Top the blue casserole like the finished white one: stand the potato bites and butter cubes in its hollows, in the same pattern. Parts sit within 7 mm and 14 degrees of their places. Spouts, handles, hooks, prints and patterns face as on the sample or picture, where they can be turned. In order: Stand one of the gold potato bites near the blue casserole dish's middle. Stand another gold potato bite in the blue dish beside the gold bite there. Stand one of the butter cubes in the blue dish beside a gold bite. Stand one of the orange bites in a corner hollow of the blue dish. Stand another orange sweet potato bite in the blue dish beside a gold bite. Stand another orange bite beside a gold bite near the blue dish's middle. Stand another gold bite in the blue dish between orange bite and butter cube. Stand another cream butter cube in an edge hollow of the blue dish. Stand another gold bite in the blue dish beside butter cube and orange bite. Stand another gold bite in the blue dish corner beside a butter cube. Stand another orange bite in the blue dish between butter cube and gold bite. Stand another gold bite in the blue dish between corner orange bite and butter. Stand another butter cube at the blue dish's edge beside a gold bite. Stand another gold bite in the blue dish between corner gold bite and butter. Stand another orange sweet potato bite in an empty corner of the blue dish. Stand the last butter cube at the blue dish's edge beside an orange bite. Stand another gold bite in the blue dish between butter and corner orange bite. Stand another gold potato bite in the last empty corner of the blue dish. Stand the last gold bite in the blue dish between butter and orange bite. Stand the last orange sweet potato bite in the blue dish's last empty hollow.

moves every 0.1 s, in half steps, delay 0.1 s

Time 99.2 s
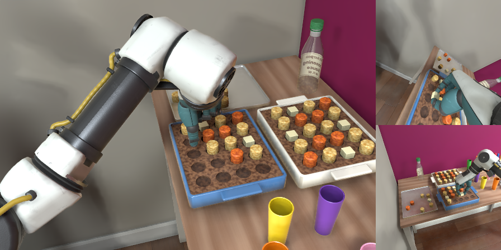C539 R494603372499600500494500600005t517533624i516561626m506545562r490543556l478542551e435576306

hold
hold
hold
hold
hold
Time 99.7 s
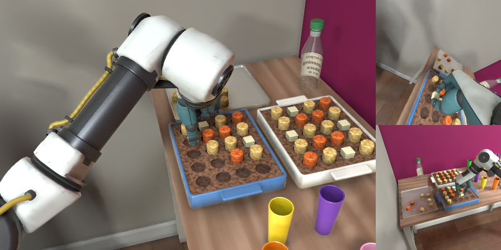C539 R494602372500600500494500600005t516533624i516561626m506545562r490543556l478542551e435577306

hold
R497514503500498500500
R495532503500496500500
R497538503
R496530501
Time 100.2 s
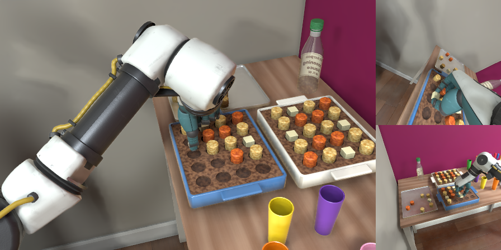C539 R493608373499600500492500600005t516533624i516561626m506545562r490543556l478542551e433578308

R498518500500500498500
R498510500
R498502500
hold
hold
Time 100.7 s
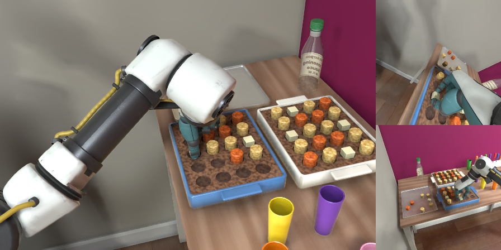C539 R494611373500600500492500600005t516533624i516561626m506545562r490543556l478542551e432579308

hold
R498500500t499507498i501491497
Rt500502499i500497499
R498496498t500499500i500501500
R498492498t500497500i500504500
R496478501t500497500i500505500
R497464505
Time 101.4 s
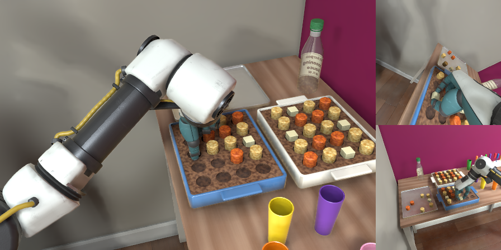C539 R494611372500600500492500600008t516531624i516563625m506545562r490543556l478542551e432579308

R493456524m500499504r500499502l500499501
R489460545t500494500i500506500m500498507r500498506l501498505
R483472575500498500500m500498508r500499504l500499503
R480484596m500500506r500497504l501498505
R478494607498496500500t499497500m500501505r500498504l500499504
